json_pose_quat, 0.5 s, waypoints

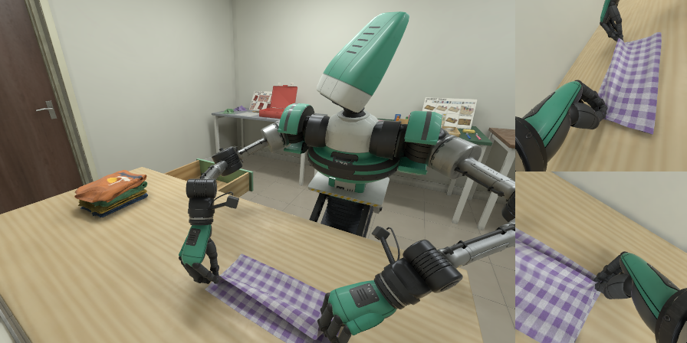R 623 -164 818, -23 25 -94, 97 9 -22, 0, tips 14 43 124, 21 53 126, 4 50 126, -13 47 122, -27 49 110. L 585 125 815, -3 -16 -99, -63 77 -11, 0, tips 17 -49 120, 21 -56 125, 4 -55 125, -13 -51 121, -27 -53 109. Base. Camera 940 172 1286, -78 -50 -38, -54 84 -1
{"right": {"position": [0.623, -0.164, 0.818], "rotation": [0.173, -0.674, -0.718, -0.013], "gripper": 0.000, "thumb": [0.014, 0.043, 0.124], "index": [0.021, 0.053, 0.126], "middle": [0.004, 0.050, 0.126], "ring": [-0.013, 0.047, 0.122], "little": [-0.027, 0.049, 0.110]}, "left": {"position": [0.585, 0.125, 0.815], "rotation": [0.039, 0.334, -0.939, 0.070], "gripper": 0.000, "thumb": [0.017, -0.049, 0.120], "index": [0.021, -0.056, 0.125], "middle": [0.004, -0.055, 0.125], "ring": [-0.013, -0.051, 0.121], "little": [-0.027, -0.053, 0.109]}, "base": [0.000, 0.000, 0.000]}

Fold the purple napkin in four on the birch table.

{"right": {"position": [0.627, -0.166, 0.813], "rotation": [0.161, -0.678, -0.717, 0.008], "thumb": [0.017, 0.058, 0.118], "index": [0.020, 0.041, 0.122], "middle": [0.005, 0.046, 0.124]}, "left": {"position": [0.589, 0.125, 0.809], "rotation": [0.034, 0.334, -0.939, 0.071], "thumb": [0.017, -0.057, 0.117], "index": [0.020, -0.046, 0.122], "middle": [0.005, -0.050, 0.123]}}
